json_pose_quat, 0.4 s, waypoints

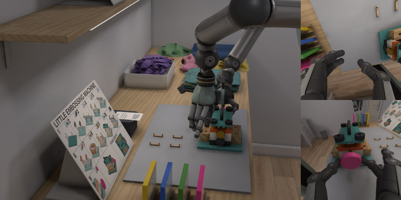R 386 -123 77, -2 94 -34, 100 2 0, 49, tips 0 -34 144, 23 82 144, 0 32 146, -23 78 145. L 434 250 178, 0 1 -100, -34 -94 -1, 33, tips 0 26 145, 23 -24 146, 0 -25 146, -23 -103 129. Base. Camera 337 1568 765, 19 -92 -35, -98 -21 -1
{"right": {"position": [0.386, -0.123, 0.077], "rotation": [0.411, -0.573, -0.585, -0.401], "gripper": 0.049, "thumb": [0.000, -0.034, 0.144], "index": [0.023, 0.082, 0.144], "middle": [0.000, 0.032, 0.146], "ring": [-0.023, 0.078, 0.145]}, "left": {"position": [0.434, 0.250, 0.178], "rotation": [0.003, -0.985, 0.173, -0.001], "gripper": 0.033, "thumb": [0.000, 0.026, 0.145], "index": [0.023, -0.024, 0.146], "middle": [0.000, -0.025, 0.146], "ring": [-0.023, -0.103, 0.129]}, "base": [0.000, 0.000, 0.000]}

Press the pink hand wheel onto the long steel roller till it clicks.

{"right": {"position": [0.387, -0.113, 0.078], "gripper": 0.034, "thumb": [0.000, -0.004, 0.135], "index": [0.023, 0.081, 0.144], "middle": [0.000, -0.012, 0.127]}, "left": {"position": [0.434, 0.249, 0.178], "index": [0.023, -0.025, 0.146], "ring": [-0.023, -0.102, 0.129]}}
